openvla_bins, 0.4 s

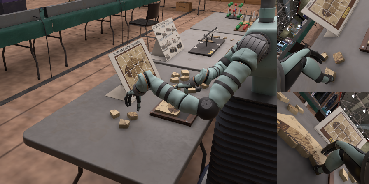R 230 29 1623, -21 83 52, -87 -40 29, 39, tips 12 13 105, 18 63 105, 3 66 106. L -24 71 1385, -2 90 44, 68 34 -65, 51, tips 13 -7 105, 18 -71 106, 3 -70 105. Base. Camera 771, 2 -90 -44

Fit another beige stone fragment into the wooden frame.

128 128 128 128 128 128 141 128 122 128 128 133 128 128 132 128 128 128 128 128 128 128 163 128 128 128 128 128 128 128 128 128 128 128 128
